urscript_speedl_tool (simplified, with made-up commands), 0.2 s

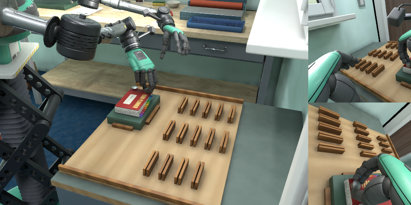R -27 495 924, 2 100 -3, 57 -3 -82, 15, tips 16 31 124, 24 62 125, 6 62 125, -10 43 56, -22 42 51. L 64 443 1108, -11 78 -62, -59 45 67, 96, tips 15 12 123, 21 -106 124, 4 -106 125, -13 -107 122, -28 -104 102. Base. Camera 580, 0 52 86, 100 0 0

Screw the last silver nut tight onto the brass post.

right: speedl(in_tool([-0.005, -0.001, 0.003, 0.00, 0.00, 0.04]), a=5)
right: rq_move(255)
right: set_thumb([-0.002, -0.010, 0.002])
right: set_index([-0.003, 0.005, 0.002])
right: set_middle([-0.001, 0.010, 0.003])
right: set_ring([0.001, -0.002, 0.006])
right: set_little([0.000, 0.000, 0.000])
left: speedl(in_tool([0.000, 0.000, 0.000, 0.00, 0.00, 0.00]), a=5)
left: rq_move(0)
left: set_thumb([0.000, 0.000, 0.000])
left: set_index([0.000, 0.000, 0.000])
left: set_middle([0.000, 0.000, 0.000])
left: set_ring([0.000, 0.000, 0.000])
left: set_little([0.000, 0.000, 0.000])
set_base([0.000, 0.000, 0.00])
